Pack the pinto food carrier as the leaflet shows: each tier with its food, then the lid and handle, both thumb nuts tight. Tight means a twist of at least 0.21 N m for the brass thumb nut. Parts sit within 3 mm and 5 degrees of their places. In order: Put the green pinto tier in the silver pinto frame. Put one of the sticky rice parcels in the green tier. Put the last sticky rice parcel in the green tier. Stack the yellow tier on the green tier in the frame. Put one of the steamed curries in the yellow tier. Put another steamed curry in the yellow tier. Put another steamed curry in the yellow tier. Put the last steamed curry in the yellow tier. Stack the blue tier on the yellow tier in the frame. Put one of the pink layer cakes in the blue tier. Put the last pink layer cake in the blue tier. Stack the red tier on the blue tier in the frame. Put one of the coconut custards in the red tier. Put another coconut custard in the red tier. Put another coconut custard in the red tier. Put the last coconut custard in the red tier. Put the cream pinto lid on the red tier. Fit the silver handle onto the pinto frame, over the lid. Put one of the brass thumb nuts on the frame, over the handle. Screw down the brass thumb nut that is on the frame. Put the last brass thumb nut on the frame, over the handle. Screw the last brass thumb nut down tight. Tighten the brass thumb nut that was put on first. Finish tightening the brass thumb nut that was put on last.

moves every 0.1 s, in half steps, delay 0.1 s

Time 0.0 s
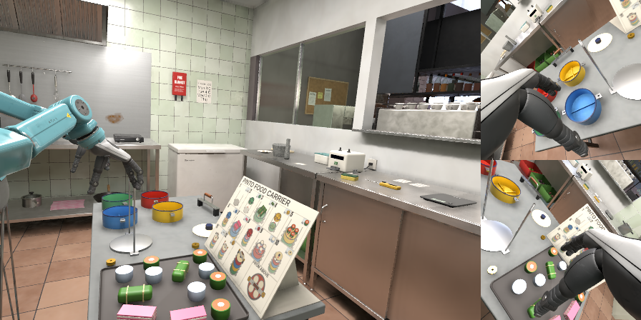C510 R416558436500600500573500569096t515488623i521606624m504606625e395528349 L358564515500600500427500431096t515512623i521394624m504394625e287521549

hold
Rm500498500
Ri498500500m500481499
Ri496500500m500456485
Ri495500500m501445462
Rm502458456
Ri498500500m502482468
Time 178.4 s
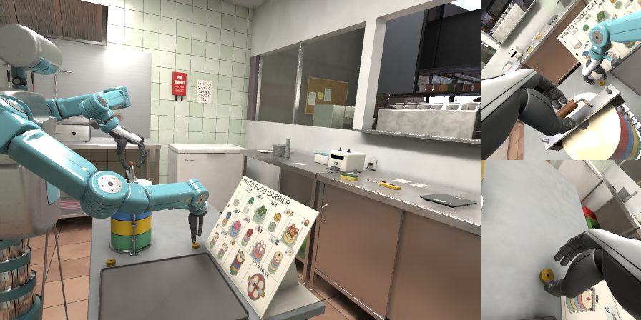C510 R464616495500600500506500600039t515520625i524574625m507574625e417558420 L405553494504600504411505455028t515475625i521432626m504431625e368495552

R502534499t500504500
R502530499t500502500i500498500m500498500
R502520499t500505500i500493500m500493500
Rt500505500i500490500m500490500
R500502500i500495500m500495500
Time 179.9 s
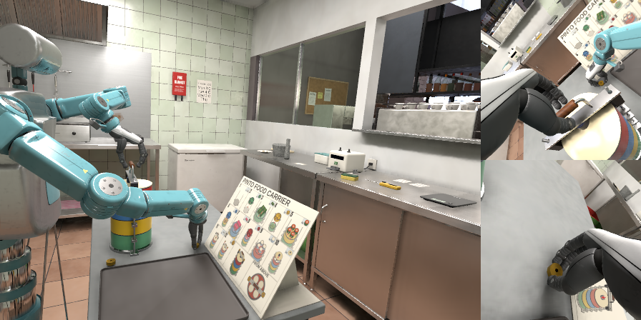C510 R464624495500600500506500600019t515529624i524564625m506562625e415560424 L405553494504600504411505455028t515475625i521432626m504431625e368495552

R498474501 L501472502
R494448502 L501448510
R482426509502498499500 L503440534
R467414515 L509444562
R450412522501498502500e514480469 L513466586499500502500
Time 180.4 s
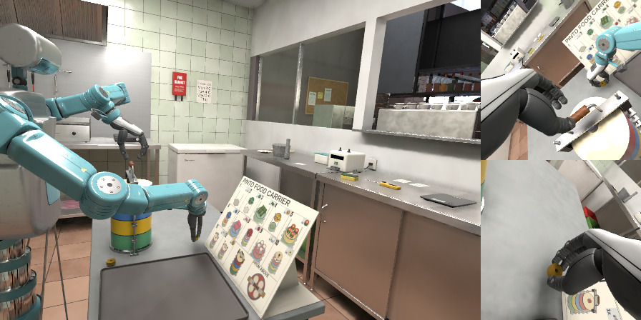C510 R461612496501600500505500600019t515529624i524564625m506562625e417558417 L406542499504600504411506455028t515475625i521432626m504431625e363490559

R439418527499496502500 L516488602e451502584
R435422528 L515502608499500502500
R434420531500496500500 L515504608
R433422529500496500500 L515506606
R436422530501496502500 L515506606498500501500
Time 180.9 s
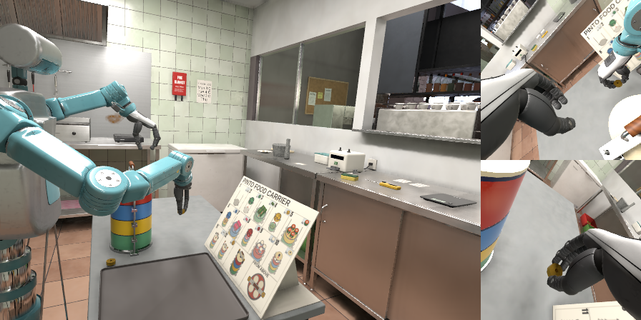C510 R445590503501600500502500600019t515529624i524564625m506562625e420553415 L410540526502600503411503455028t515475625i521432626m504431625e349494580

R436422530501496502500 L515506608
R434422531 L515506608501500502500e444518546
R433424529500496500500 L515506608501500502500e445514540
R433424527 L517506605
R431424527499496502500 L517506605498500501500
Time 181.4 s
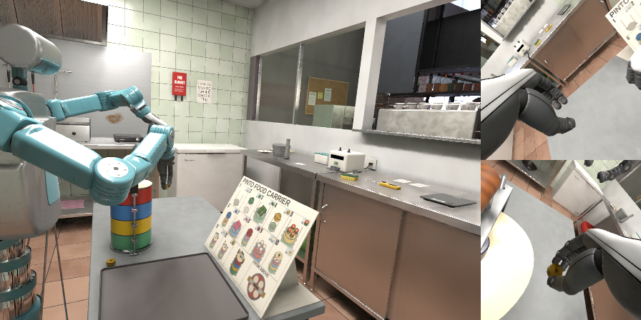C510 R427570511501600500499500600019t515529624i524564625m506562625e423547422 L414542554501600502411502455028t515475625i521432626m504431625e335499592

R430424525499496502500 L515506608
R428426524500496500500 L513508608
R424432519500496500500 L514506604500500500500
R421454505500494500500 L513506592e482508509
R421480491 L512504573500498500500e489504505
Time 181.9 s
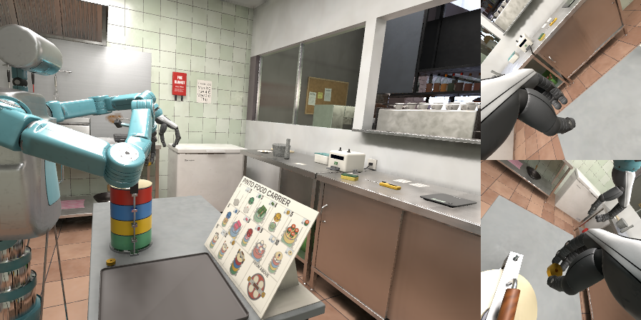C510 R410552517501600500496500600019t515529624i524564625m506562625e425540432 L417543580500600500410500456028t515475625i521432626m504431625e327504596

R439508482501496502500 L507502540e494498502
R463524479 L502500514500500500500e498500501
R484520486 L500498500
hold
hold
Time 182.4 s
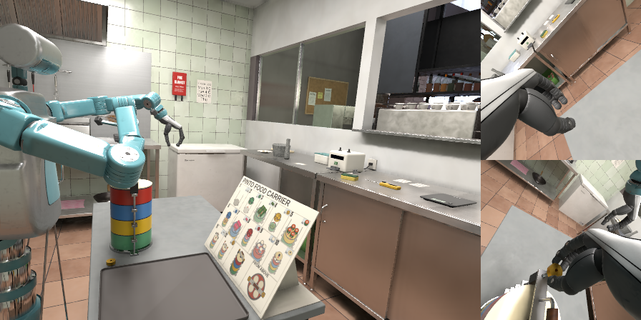C510 R396553513500600500493500600019t515529624i524564625m506562625e424542433 L419544590500600500411500455028t515475625i521432626m504431625e326504597

R500500500
Rt502512497i498492498m500496499
R499506498
R498512501
R498516501
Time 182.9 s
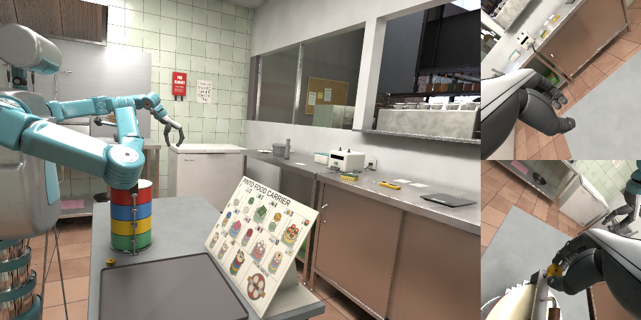C510 R396553513500600500493500600019t515529624i524564625m506562625e424542433 L419544590500600500411500455028t515475625i521432626m504431625e326504597

R500512500
R502508499
hold
R500500500
hold
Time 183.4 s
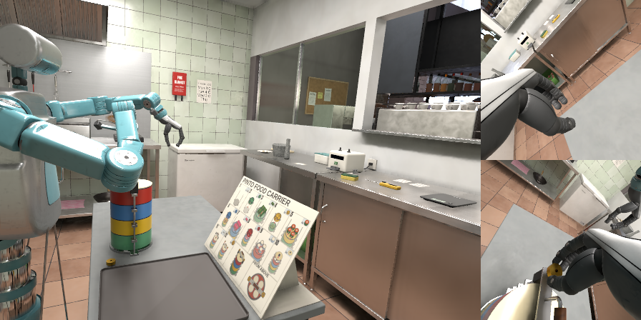C510 R396556513500600500493500600019t515529624i523564625m506562625e423544432 L419544590500600500411500455028t515475625i521432626m504431625e326504597

R500500500t502514496i499491497m500495498
R500510500
R500516500500506500500t502515496
R500514500500544500500
R499506498500584500500
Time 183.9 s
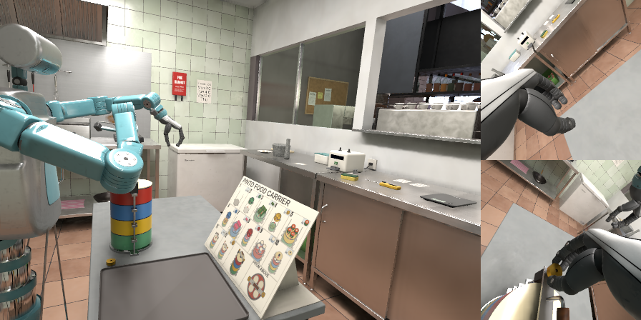C510 R396558513500600500495500600019t515529624i524564625m506562625e423545431 L419544590500600500411500455028t515475625i521432626m504431625e326504597

R498500499500606500500e503470549
R498500499500610500500e511428561
R498500499500608500500e507404571
R498502501498606501500e497386578
R498502501498606501500e484360579
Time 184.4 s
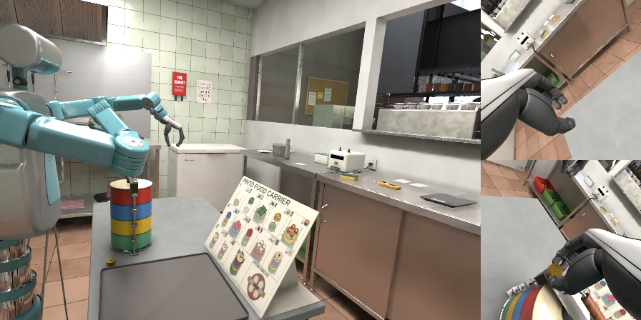C510 R396558513499600500580500559019t515529624i524564625m506563625e423527448 L419544590500600500411500455028t515475625i521432626m504431625e326504597

R498500499498610499500e466356580
R499500498498612499500e452380573
R499502498500606500500t503511497i498492498m500495498e447412562
R500502500500570500500t501504499i499497499m500498499
R501502502500526500500t499500500i500501500m500501500
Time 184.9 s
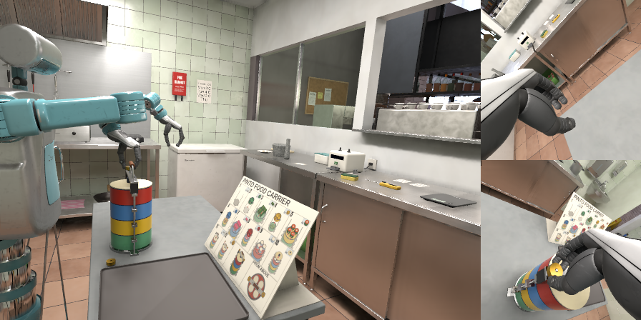C510 R396558513500600500597500475019t515529624i524564625m506562625e414502463 L419544590500600500411500455028t515475625i521432626m504431625e326504597

R501504502500466500500t499499500m500502500e508484483
R501502502500418500500t500499500i500502500m500502500e516442452
R500500500500394500500t500498500i500502500m500502500e523442433
R500498500501390502500t500497500i500503500m500503500
R500498500501388502500t500497500m500503500e542494405
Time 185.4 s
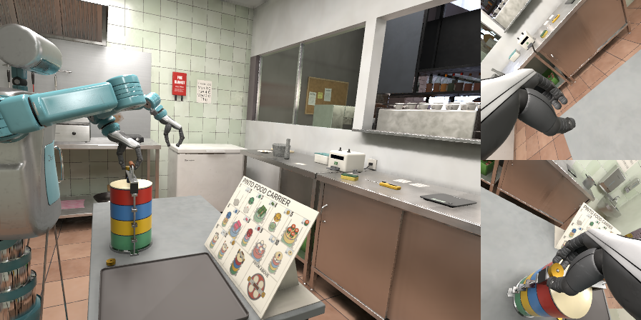C510 R396559513500600500599500511024t515526624i524566625m506565625e416493457 L419544590500600500411500455028t515475625i521432626m504431625e326504597

R500500500501388502500t500499500m500503500
R499498498502388499500i500501500 L500500500
R500498500502390501500t501503500i500498500m500498500e530524398
R502500499502398501500t501505500i500495500m500496500e516514421
R502500501501408502500m500496500
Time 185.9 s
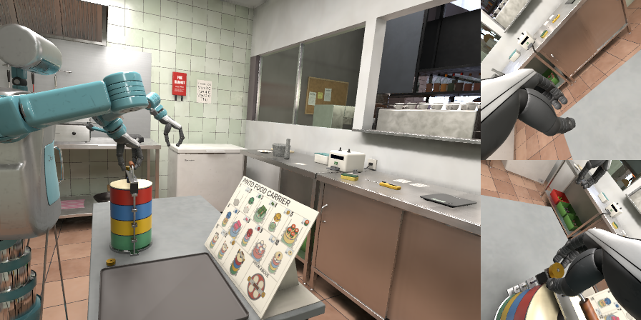C510 R395559513500600499543501590028t515525624i524568625m506568625e425495431 L419544590500600500411500455028t515475625i521432626m504431625e326504597

R501498502502428501500t500504500i500497500m501495500e503502466
R502500501502464501500t500501500m500499500
R502498501500504500500t500506498i499497499m500497498e503508497
R500498500498548501500t500511497i499495499m500496498e504516515
R500500500500578500500
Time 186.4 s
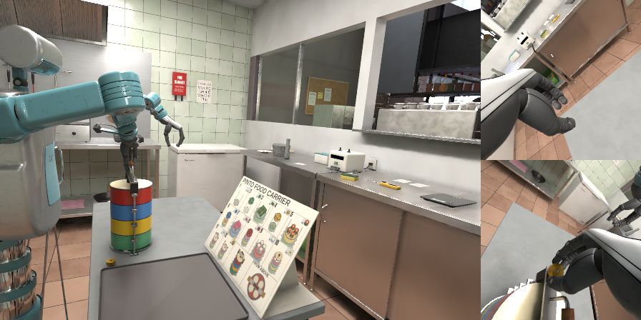C510 R396559513500600499502501600021t516529624i524564625m506565625e427497425 L419544590500600500411500455028t515475625i521432626m504431625e326504597

R500500500502596499500t501511497i499494498m500494498
R502500499500606500500t501512497m499493498e479478583
R502500501499610498500t502513496i499493498m499492497
R502498499499610498500t502514496e460480604
R502498499499610498500
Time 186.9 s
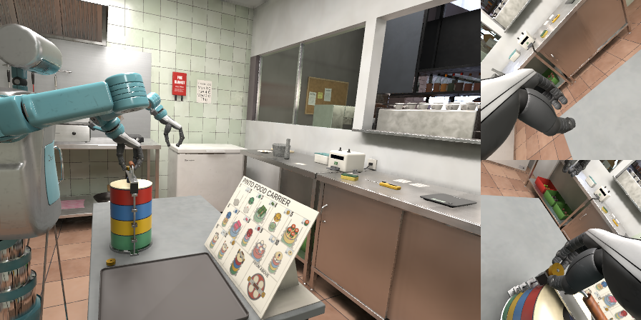C510 R396559513499600500574501567019t515530624i524563625m506565625e423495441 L419544590500600500411500455028t515475625i521432626m504431625e326504597

R502500499499610498500e454492589
R502500499499610498500
R502498499499604498500t500512497i499495498m500494498
R499498498500570500500t500505499i500498499m500498499
R499500498500524500500t500499500i500501500m500501500
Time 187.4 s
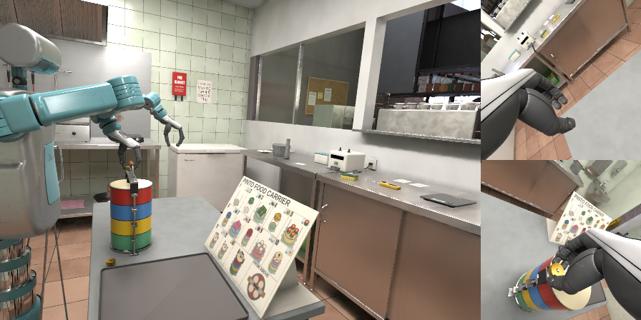C510 R396559513500600500595500468020t515529624i524563625m506565625e411496464 L419544590500600500411500455028t515475625i521432626m504431625e326504597

R499500498500466500500i500501500m500501500
R500500500500418500500t500499500i500502500m500502500e517464456
R502500499502394499500t500498500i500502500m500503500
R501500498500388500500t500497500i500503500
R499498498500388500500m500501500
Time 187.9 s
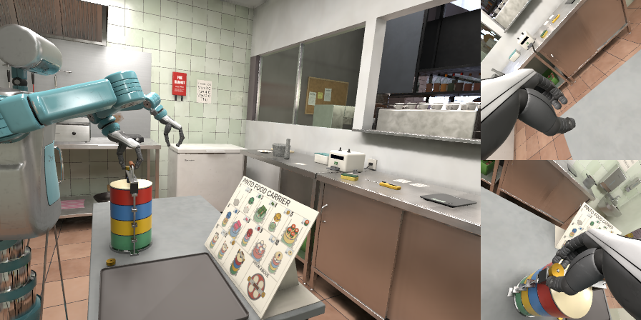C510 R396559513500600500598500521026t516526624i524566625m506568625e417491452 L419544590500600500411500455028t515475625i521432626m504431625e326504597

R500500500501388502500t500499500i500503500
R500500500501388502500m500501500e539522394
R500500500502390501500t499503500i499498500m501498500
R500500500502398501500t499505500i499496500m501496500e517512419
R500500500501408502500t499505500i500496500
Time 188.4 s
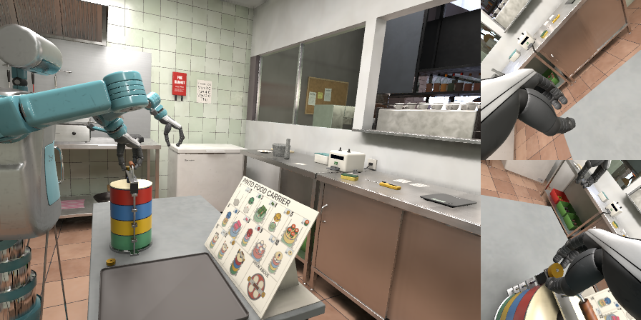C510 R396559513500600499544501590028t516525624i524569625m506569625e425495431 L419544590500600500411500455028t515475625i521432626m504431625e326504597

R501498502502426501500t500505500i500496500m500495500e503500466
R501498502502462501500t500501500i500499500m500499500
R500500500502504499500t500507498i499498499m499497499e503510497
R500502500500548500500t501514496i499495499m499496498e504516513
R500500500500578500500t501512497i499496499
